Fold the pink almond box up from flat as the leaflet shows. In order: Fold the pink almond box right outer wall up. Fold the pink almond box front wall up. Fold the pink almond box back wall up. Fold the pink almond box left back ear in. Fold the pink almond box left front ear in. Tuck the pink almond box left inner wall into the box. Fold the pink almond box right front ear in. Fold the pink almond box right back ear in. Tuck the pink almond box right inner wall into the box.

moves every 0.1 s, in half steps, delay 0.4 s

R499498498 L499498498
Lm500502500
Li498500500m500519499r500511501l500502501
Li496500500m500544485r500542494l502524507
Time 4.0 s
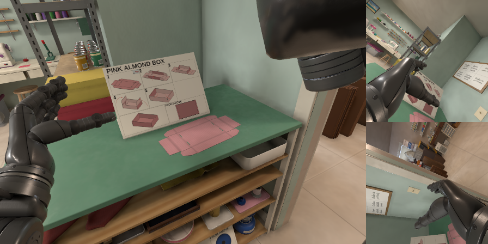C531 R567522372486489598595528516096t515488623i521606624m504606625r487607622l472604602e618497307 L454535328552493585580537454096t515512623i521394624m504394625r487393622l472396602e435623252

Li495500500m502555462r502564467l506554496
Lm502542456r503552448l507561468
Li498500500m502518468r502524456l504538454
Ll502512463
Lm500501494r500500495l500500483
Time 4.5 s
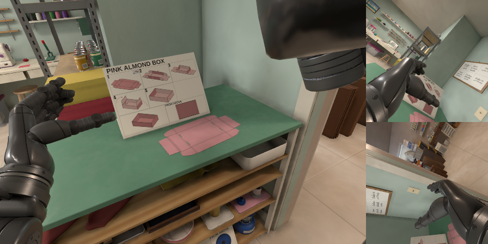C531 R567521372486490599595528516096t515488623i521606624m504606625r487607622l472604602e618497307 L454535328552493585580537454086t515512623i518395624m504427618r487422620l473410608e435623252

Lm500500496r500499495l501500494
Rt500499499i500502499 Lr500499496
Rt500492497i500509496m500505498r500503499
Rt498485492i500517490m500512493r500509495l499505497
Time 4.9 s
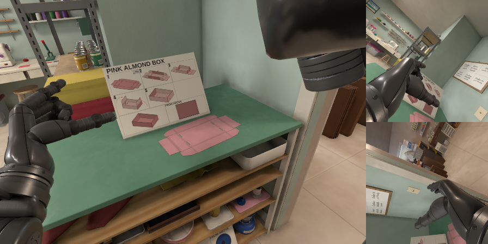C531 R567522372486490599595528516096t515488623i521606624m504606625r487607622l472604602e618497307 L454535328552493585580537454071t515512623i516395624m506456579r490460571l478461565e435623252

Rt499480487i500522484m500520486r500516490l499511492
Rt500484487m500515488r500517488l498518484
Ri500510490m500510491r500511491l499513487
Rt501496495i500505495m500506495r500507493
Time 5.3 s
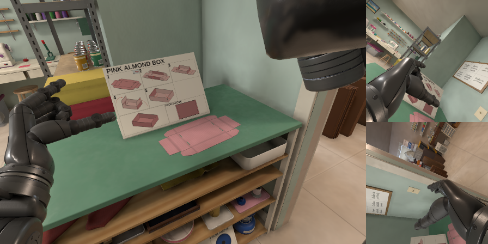C531 R567521372486490599595528516096t515484622i521609623m504609624r487608621l472604602e618497307 L454535328552493585580537454072t515512623i516395624m506456575r490460567l479461559e435623252

Rr500506495l499504495
Rm500503498l499504496
R500500500
R504504502498500504500l499503496
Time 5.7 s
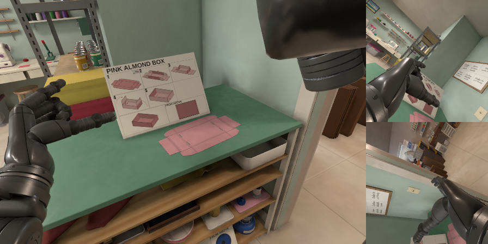C531 R567522372486490599595528516096t515465608i521629608m504627611r487626609l470621589e618497307 L454535328552493585580537454072t515512623i516395624m506456575r490460567l479461559e435623252

R507510508492500507500e512506500
R512518512487498513500e517510497
R514528515481498518500e524514497
R516538519476498526500e531520500
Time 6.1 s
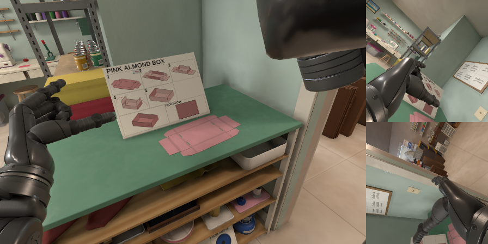C531 R567522372486490599595528516096t515464607i521630607m504630608r487631605l470624585e618497307 L454535328552493585580537454072t515512623i516395624m506456575r490460567l479461559e435623252

R515544521473496532500e537526499
R511552522470494539500e542530500
R504558519467492545500e545538501
R496558516464490554500e548544502
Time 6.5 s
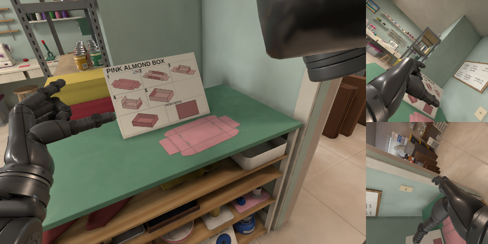C531 R569526375486498599591538514096t515464607i521630607m504630608r487631605l469625583e622499307 L454535328552493585580538454072t515512623i516395624m506456575r490460567l479461559e435623252

R483556515464488561500e550550505
R469550511463486571500e551558507
R457540509464486580500e550566510
R446522511467486585500e547572516
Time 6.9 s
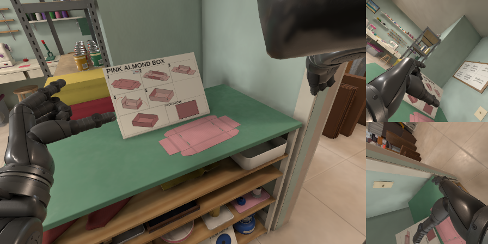C531 R571540380478518596572569504096t515464607i521630607m504630608r487631605l469625583e630505308 L454535328552493585580537454072t515512623i516395624m506456575r490460567l479461559e435623252

R441500514469486593500e543578518
R439478518471488601500e538582521
R444456527474492604500e531588528
R457438537475498606500e522592533
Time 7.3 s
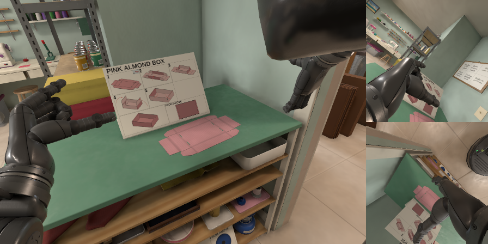C531 R563551382457524587525596485096t515464607i521630607m504630608r487631605l469625583e641518309 L454535328552493585580538454072t515512623i516395624m506456575r490460567l479461559e435623252

R472428551472502610500e514596538
R490424566472508610500e502592543
R510432583468514607500e493588546
R524448595465520602500
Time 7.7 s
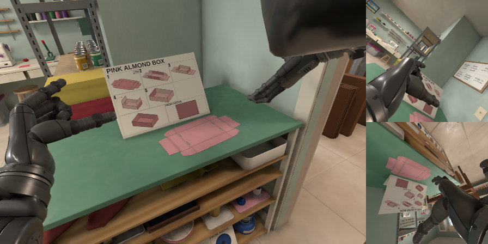C531 R550544387440502580455582464096t515464607i521630607m504631608r487631605l469625583e649535314 L455535328552493585580538454072t515512623i516395624m506456575r490460567l479461559e435623252

R533474606460524596500
R531502612455526589500
R525532613451530578500
R513560608445530568500e446556558
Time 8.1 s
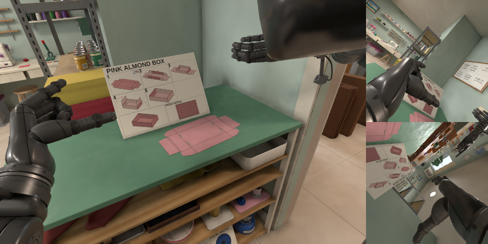C531 R551528404457478588410512458096t515464607i521630607m504631608r487631605l469625583e650554323 L455535328552493585580537454072t515512623i516395624m506456575r490460567l479461559e435623252

R497586597440530559500e439554557
R478608581438528548500e437544551
R463614559440526536500e434530549
R451620539438524525500e434520546
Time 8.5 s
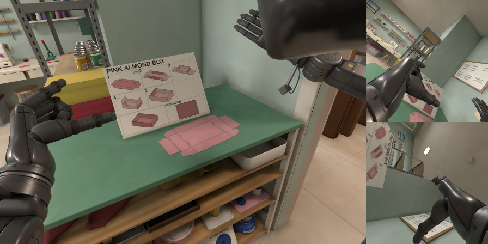C531 R558532429487495599418444486096t515464606i521630607m504631608r487631605l469625583e642569335 L454535328552493585580537454072t515512623i516395624m506456575r490460567l479461559e435623252

R447620520439520515500e436514541
R446620504441520507500e437512535
R454610490448518498500e446502530 L501498497
R462602479451516492500e452500524
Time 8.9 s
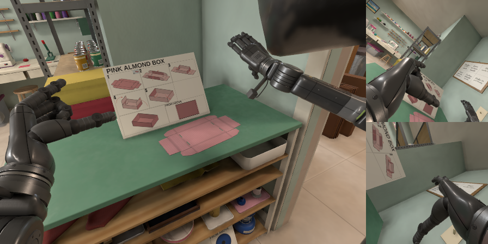C531 R553558446501540592443425533096t515464606i521630607m504631608r487631605l469625583e628579346 L454535328552493585580537454072t515512623i516395624m506456575r490460567l479461559e435623252

R469588472456514489500e456498519
R473576467462510488500e459496517
R477564465467508487500e463496515
R482548466471508487500e466496513
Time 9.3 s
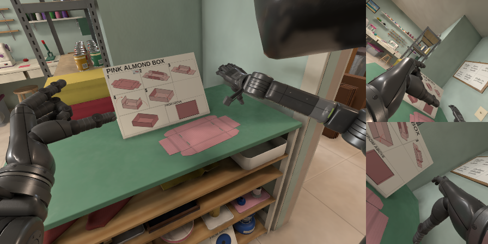C531 R543586446511574566453446570096t515464606i521630607m504631608r487631605l469625583e615581354 L454536328552493585580537454072t515512623i516395624m506456575r490460567l479461559e435623252

R487536470477506488500e472496512
R490526476483504491500e479496508
R493518481487504494500
R497506488492502495500
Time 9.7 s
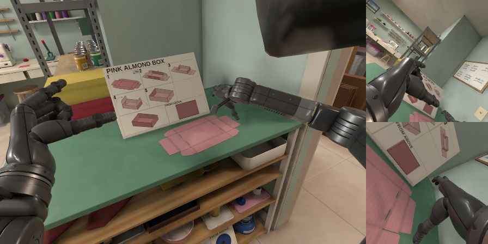C531 R538603438523588541455472585096t515464606i521630607m504631608r487631605l469625583e606580358 L454535328552493585580537454072t515512623i516395624m506456575r490460567l479461559e435623252

hold
hold
hold
hold
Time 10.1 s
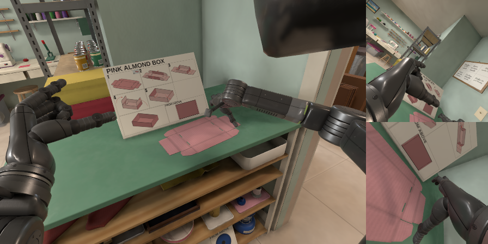C531 R537609433530591530457485589096t515464606i521630607m504631608r487631605l469625583e602580359 L454535328552493585580537454072t515512623i516395624m506456575r490460567l479461559e435623252

hold
R500494496
hold
R499494498
R499496498
hold
R498512501496500498500
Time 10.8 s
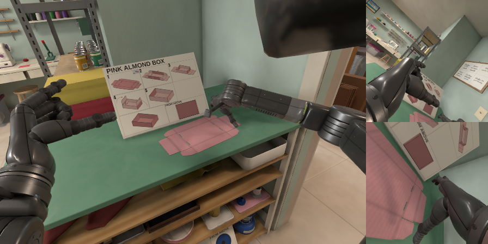C531 R537609433531590529457486589096t515464606i521630607m504631608r487631605l469625583e601580359 L454535328552493585580537454072t515512623i516395624m506456575r490460567l479461559e435623252

R495550508483500491500
R492568510477500488500
R494550506484500493500
R493520497497496499500
R483506487500490500500
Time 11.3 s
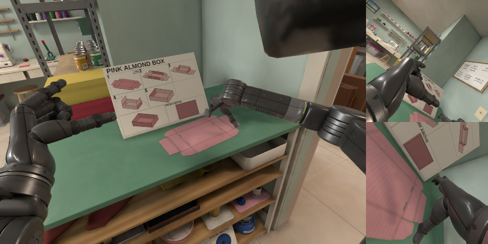C531 R537610433532591528457488589096t515464606i521630607m504631608r487631605l469625583e601580360 L454535328552493585580537454072t515512623i516395624m506456575r490460567l479461559e435623252

R466502478500480500500i502499501
R445502470500470500500t501499500e492500502
R433502465499466498500i503498501e488498503
R429502463499464498500
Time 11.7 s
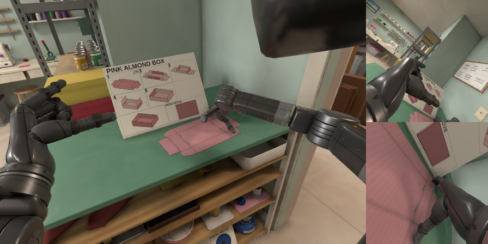C531 R535621434536591518455500589096t515464606i519631606m504631608r487631605l469625583e595582360 L454535328552493585580537454072t515512623i516395624m506456575r490460567l479461559e435623252

R429502463500462500500i503498502
R430502465498462501500i503498502
R430502465497462499500t501500500i503497502
R429502463499464498500
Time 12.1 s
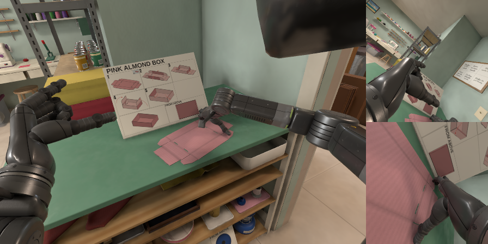C531 R525621429532591525439500579096t514463606i519631606m504631608r487631605l469625583e593582361 L454535328552493585580537454072t515512623i516395624m506456575r490460567l479461559e435623252

R429502463500464500500i503497502
R429502463500462500500t500501500
R433502465499462498500e467496503
R432502464499462498500t501501500
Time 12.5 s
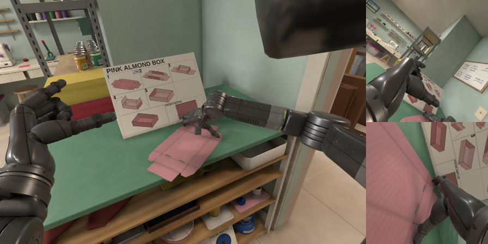C531 R509621422524591533420500559096t514463606i520630606m504631608r487631605l469625583e589583361 L454535328552493585580537454072t515512623i516395624m506456575r490460567l479461559e435623252

R432502464499462498500t502501500i502497503
R433502465499464498500
R431502466500464500500
R430502465500462500500
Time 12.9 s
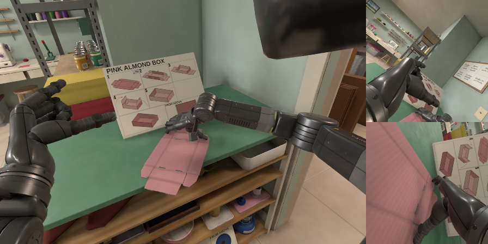C531 R495621416515591538408499539096t514463606i521630606m504631608r487631605l469625583e582584362 L454535328552493585580537454072t515512623i516395624m506456575r490460567l479461559e435623252

R430502465501462497500
R433502465501464497500t501500501
R431504466500462500500
R431502466500462500500
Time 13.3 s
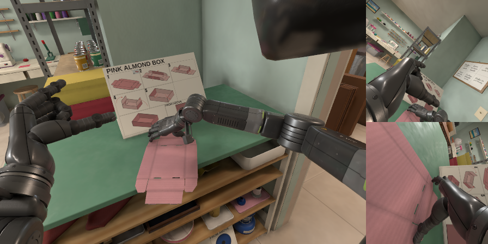C531 R478621408503591540400499509096t515464606i521630607m504631608r487631605l469625583e573584361 L454535328552493585580537454072t515512623i516395624m506456575r490460567l479461559e435623253

R437502468501466497500
R452504475501472497500
R468502482502480499500i503498501
R485494490
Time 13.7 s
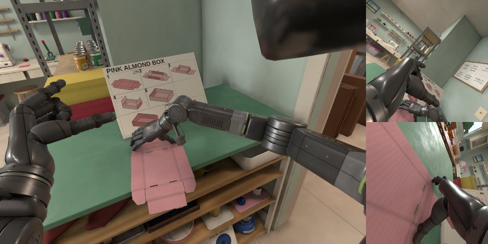C531 R463621401492591540402499481096t515463606i521629608m504631608r487631605l469625583e561584359 L454535328552493585580537454072t515512623i516395624m506456575r490460567l479461559e435623253

R498476497
R502444499t499500500e496464505
R502432499t499500500i499501499
R502456496i498502499
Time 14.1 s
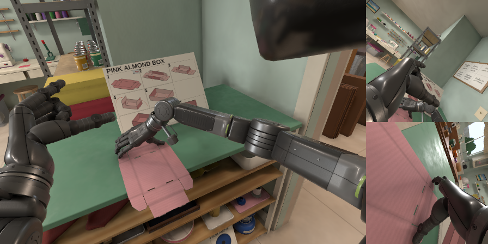C531 R451620396483591537408499461096t516463606i521629607m504631608r487631605l469625583e549583356 L454535328552493585580537454072t515512623i516395624m506456575r490460567l479461559e435623253

R503490498
hold
hold
hold
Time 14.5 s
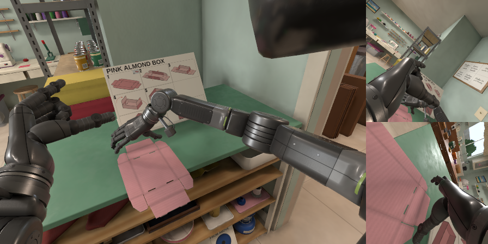C531 R450611396484591538408500460096t515464606i523628608m504631608r487631605l469625583e548577356 L454535328552493585580537454072t515512623i516395624m506456575r490460567l479461559e435623252

hold
R503498498
R504498500
R504498500
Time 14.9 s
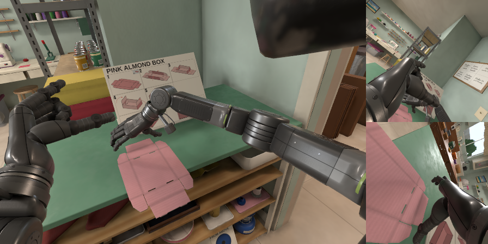C531 R451610396484591537408500460096t515464606i522630607m504631608r487631605l469625583e548576356 L454535328552493585580537454072t515512623i516395624m506456575r490460567l479461559e435623252

hold
hold
Ri499500500
Rt500503504i498495505m500487506r500495503l500499501
Rt501510510i496487511m500449505r500463511l501488512
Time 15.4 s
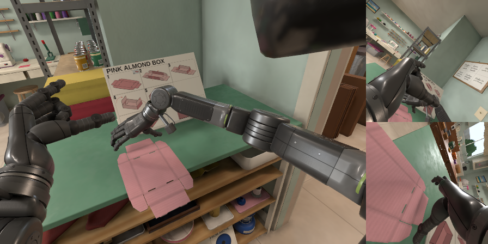C531 R451610396484591538408500460096t515464606i522630607m504631608r487631605l469625583e548576357 L454535328552493585580537454072t515512623i516395624m506456575r490460567l479461559e435623252

Rt501518514i495484513m501423483r501423494l506446521
Rt502519512i496481511m502432462r502420466l509420498
Rt502515507m501464465r502449455l508431467
Rt499508503i498492503m501490483r501484468l504466459
Rm501498494r501497486l502493477
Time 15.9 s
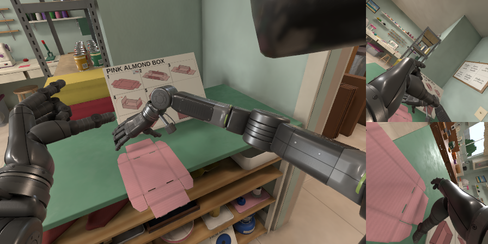C531 R451610396484591538408500460096t516470613i519622615m504597615r487608614l470618591e548576357 L454535328552493585580537454072t515512623i516395624m506456575r490460567l479461559e435623252

Rm500499496
Rl501500498
Rr500500498l500500498
Rl500500498
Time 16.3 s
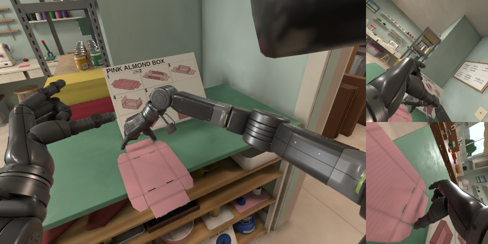C531 R451610396484591538408500460073t516487623i515606623m506545578r489541570l478539566e548576357 L454535328552493585580537454072t515512623i516395624m506456575r490460567l479461559e435623252

Rr500500499l500500498
Rt500505501i500496501l500501498 Lt500499500i500501500
R511490491496504505500t500512501i500486502 L499514505496504509500t500494502i500506502
R524478481490512511500t500516501i500482502l500500499 L493536516491508524500t500488501i500511501
R534476475487516513500t500514501i500484501 L493548523489512532500t500485501i500515501
R539482472485514514500t500513500i500487500 L496550525489512532500i500512500
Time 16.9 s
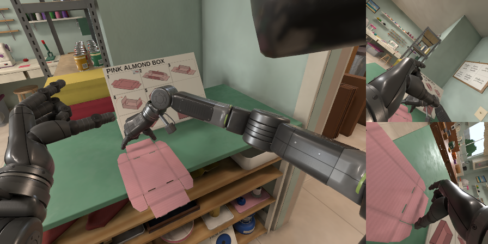C531 R451610396484591538408500460072t515487623i515606623m506544574r490540566l479539561e548576357 L454535328552493585580537454072t515512623i516395624m506456575r490460567l479461559e435623252

R545488473483514515500t500513500i500488500 L499552526489512532500t500490500i500510500
R546490475484516516500t500511500i500488500 L503552528487512533500t500488500i500512500
R544492476486516515500t500511500i500488500 L506550529487512533500t500487500i500511500
R546494475485514514500t500509500i500495500e565516503 L506552529487512533500t500490500i500511500
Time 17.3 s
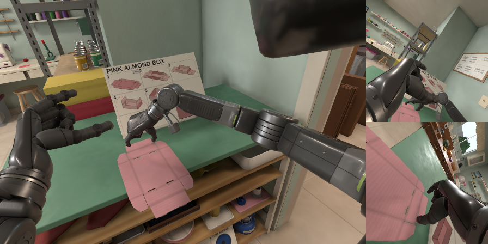C531 R455607393481592533406492468048t515503624i515588625m506544574r490540566l478539560e557579359 L453543331557506582571546447054t515501625i516407626m506456575r490460567l479461559e429621244

R544496476485514514500t500508500i500495500 L507550528489512532500t500491500i500512500
R543496474485516514500t500504499i501492499m500500499l501500499 L512552528489512532500t500492500i500512500
R545496473485516514500t500499500i500499500m500499500l501500500 L515550529489512532500t500491500i500513500
R548498476486514515500t500501500i500498500 L516552530487512533500t500489500i500506500
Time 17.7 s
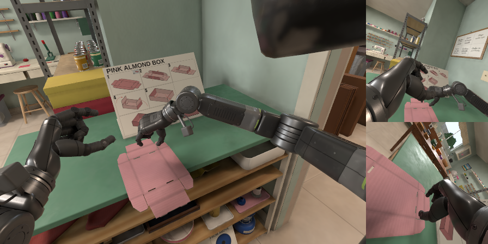C531 R464605387473593526404478481027t515517625i515573626m506544574r490540566l478539560e572584361 L453556337560528575553556436033t515487625i516421626m506456575r490460567l479461559e421615235

R547502477486514515500t501512498i501490498m500500499r500500498l500500499 L516552530487512533500t500489500i500506500
R545502478485516514500t500502500i500501500m500501500r500500501l500501500 L517552529487512533500t500494498i501508498m500500499r500500499
R544502476485516514500i499503500r500500501l500500501 L519552528489512532500t500500499i500502500m500500499
R546504475485514514500m500500501r500500501l500500501 L519552528489512532500t500499500i500501500
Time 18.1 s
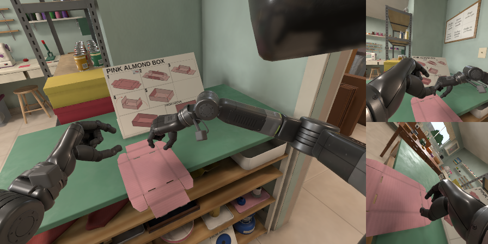C531 R474604381466592519406467495016t515524624i516566625m506544574r490540566l479539559e586588360 L455568344557549566532560427016t515476625i516435626m506456575r490460567l479461559e416608235

R546506475485514514500 L519552528487512533500t501488497i502510496m500500499r500500498l500499499
R545508478488514514500 L521552527487512533500t500501501i499500500r500500499
R545514478488516514500 L523554526490512534500t499499501i499498501m500500501r500500501l500500501
R543520479485516514500 L524556525490512534500t500496499i500504499m500501500r500500499l500501500
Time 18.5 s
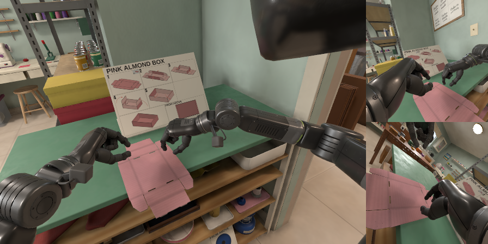C531 R483605376458590513411456510013t516527624i516566625m506544574r490540566l479539559e600592357 L458581350548568555510558419002t515467624i516443625m506456574r490460566l479461559e415604241

R535522484487512513500 L524556525487512533500t500499500i500498500r501500500
R521520492492508510500 L522554522487510533500t500501500m500500501r500500501l500500501
R509512495496506505500 L519548517490510527500i499494502m500500501r500500501l500500501
L515538510493508520500
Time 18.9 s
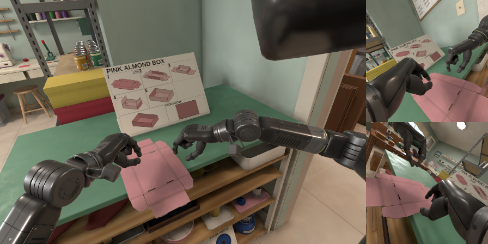C531 R493607372449586509418449525016t515525624i515568625m506544574r490540566l479539560e613595350 L462594356534583544489550414000t515465624i516444625m506456573r490460565l479461559e416601249

R499498498 L508520502495504512500
R499498498
L501498497501500502500
hold
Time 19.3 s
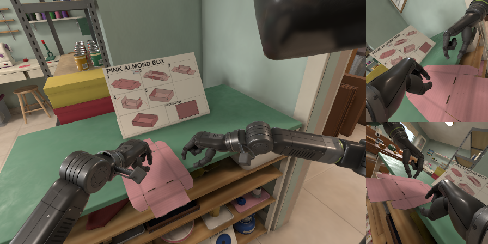C531 R498611370444582507424445535016t515525624i515568625m506544574r490540566l479539560e620598345 L466607361517593534470537412000t515464624i516443625m506457574r490460566l478461560e419600258

L499496498
hold
hold
R496498498
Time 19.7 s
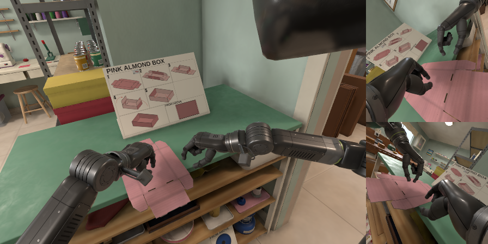C531 R498612370444583507424445535016t515525624i515568625m506544574r490540566l479539560e620598345 L467610362512594532467534412001t515465624i516441626m506457574r490460566l478461560e420599260

hold
hold
hold
R492520495 L498516497
R486542492 L495532496
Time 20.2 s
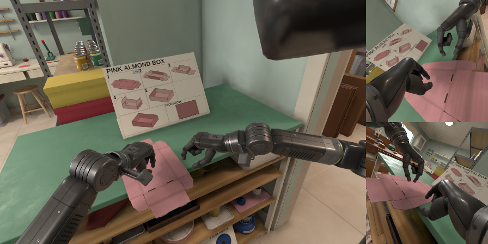C531 R498612370444583507424445535016t515525624i515568625m506544574r490540566l479539560e619599345 L467610362512594532467534412001t515465624i516441626m506457574r490460566l478461560e420599260

R479538489 L495534496
R479520489 L498522497
R478506490 L500516496
R476498491 L501518497
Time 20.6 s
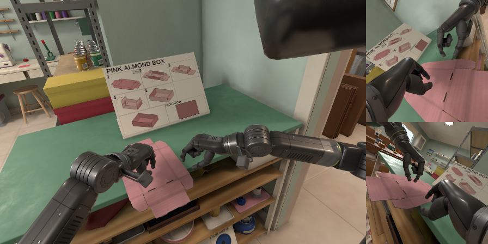C531 R497615369444583507424445535016t515525624i515568625m506544574r490540566l479539560e619600345 L467612362512594532467534412001t515465624i516441626m506457574r490460566l478461560e420600259

R483484494 L500518500
R492474498 Lt500505502
R494466501t501502500
R490464506 Lt500506503
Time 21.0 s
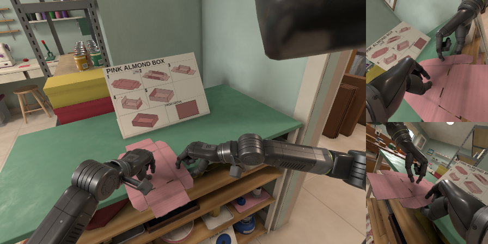C531 R492619367444583507424445535016t515525624i515568625m506544574r490540566l479539560e614605344 L466616361512594533467535412000t515462623i516441626m506457574r490460566l478461560e420602257

R481464511t502504500e479484519 Lt500508503
R473468514 Lt500510503
R468472509t502506499 Lt500512503
R466476502t502508499 Lt501513503
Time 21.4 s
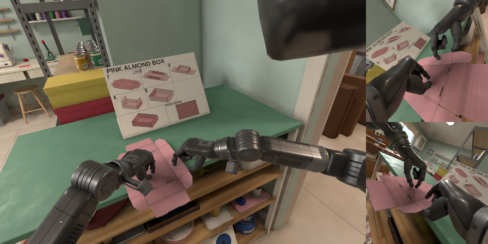C531 R490615367444583507424445535019t514522625i515568625m506544574r490540566l479539560e611605346 L466616361512594533467535412000t515460623i516441626m506457574r490460566l478461560e420602257

R468484493t502509498 Lt502514503
R470492488t503509498 Lt502515503
R472498484t503509498 Lt502516504
R475502485t503507499 Lt503516504
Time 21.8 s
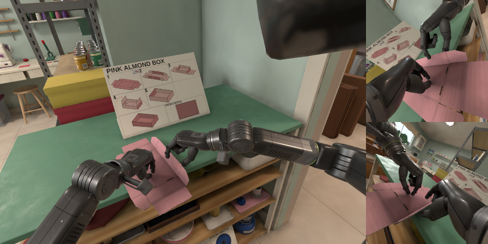C531 R484608369444583507424445535020t514520625i515568625m506544574r490540566l479539560e606603350 L466616362512594533467535412000t514459623i516441626m506457574r490460566l478461560e420602257

R481506488 Lt503517504
R491506493t503503500 Lt503518504
R516500507t503501500 Lt503519504
R541492518t502501501i500498500 Lt503520504
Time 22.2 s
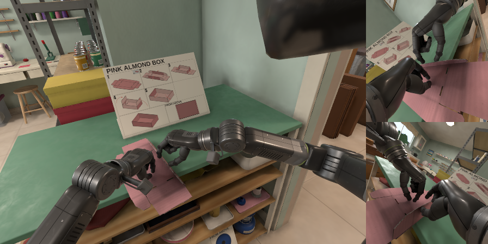C531 R478607367444583507424445535014t514527623i515568625m506544574r490540566l479539560e599605351 L466616362512594533467535412000t514460623i516441626m506457574r490460566l478461560e420602257

R557488522t499501501i500493500 Lt503521503
R559486521i500490500 Lt503521503
R539488514t499503500i500496500 Lt504522503
R514494503t499503500i500496500 Lt504522504
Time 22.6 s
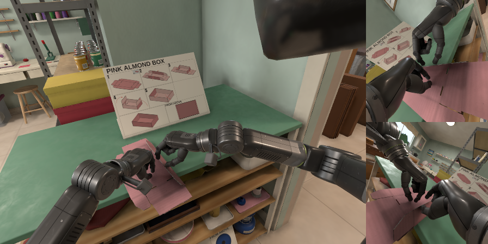C531 R478608367444583507424445535010t516531623i515568625m506544574r490540566l479539560e598605351 L466615362512594533467535413000t515460624i516441626m506457574r490460566l478461560e420602257

Rt499503500i500498500 Lt504522504
Rt500505498i501492498m500500499r500500499l500500499
Rt500501500i500499500m500500501r500501500 Lt503523503
Rt501505499i501495499m500500499r500500499 L501514495
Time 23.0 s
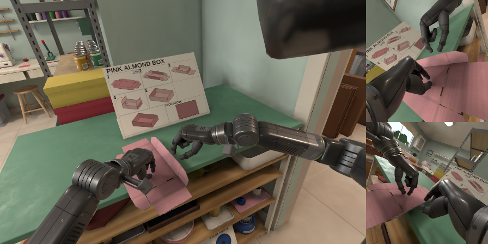C531 R489605372444582507424445535004t515533624i516560625m506544574r490540566l479539560e609600350 L466615362512594533467535413000t515462623i516441626m506457574r490460566l478461560e420602257

Rt501510497i502490496m500500497r500500497l501501498 L505482504
Rt500498500i500501500m501500500r500500501l501500501 L505450509497500499500t502526503i499497500
Rt500496502i499506502m500500501r500500501 L484442489505496492500t500520500i499491500
R495494496499500498500 L459456459511490487500t497497499i499490500
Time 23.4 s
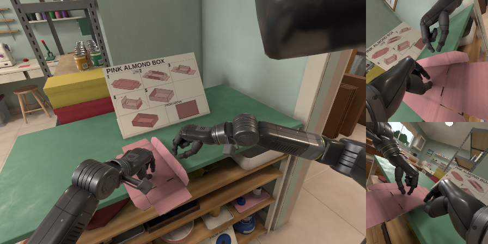C531 R489605372444583507424445535000t515536623i516556625m506543574r490540566l478539559e609600350 L466615362512594533467535413000t516463624i516441626m506457574r490460566l478461560e420602257

R472474491503494489500 L446478441514488485500t498488498
R445460486507486477500 L444496438514488485500t498486498e472512405
R431490478509482472500 L444514440514488485500
R429528470509482472500 L447528446514488485500
